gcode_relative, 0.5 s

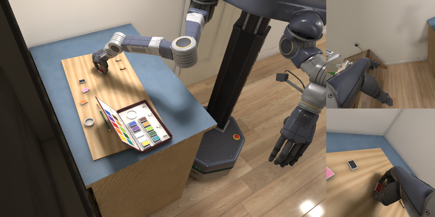R 402 -543 24, 0 0 -100, -10 -99 0, 18, tips 16 24 124, 15 71 126, 7 44 74, -10 40 66, -22 39 59. L 537 281 247, 0 0 -100, -100 0 0, 96, tips 15 12 123, 21 -106 124, 4 -106 125, -13 -107 122, -28 -104 102. Base. Camera 1093 145 877, -58 -28 -76, -51 86 8

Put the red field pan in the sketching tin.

T1 G91 G1 X24.1 Y54.7 Z37.5 A-0.1 B0.0 C6.5 S0.4
T1 M100 (thumb) 1.2 13.3 -2.9
T1 M100 (index) 1.8 -13.8 -3.3
T1 M100 (middle) 0.1 -0.1 -3.6
T1 M100 (ring) 0.0 0.9 -2.0
T1 M100 (little) 0.8 0.9 -2.0
